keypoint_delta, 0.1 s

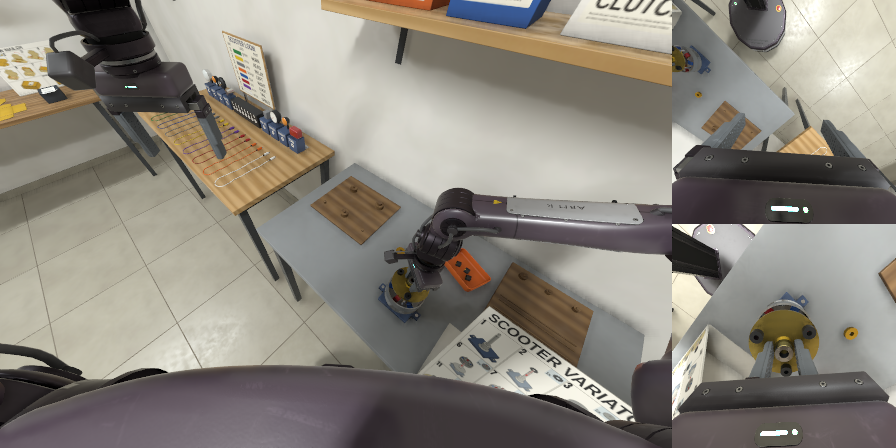R 210 590 249, 1 100 1, -10 0 100, 29. L -258 226 334, 0 100 0, -100 0 5, 110. Base. Camera 756, 0 80 61, 100 0 0

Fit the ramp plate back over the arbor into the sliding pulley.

R500505500497499529503499471 L500500500500500500500500500 B500500500
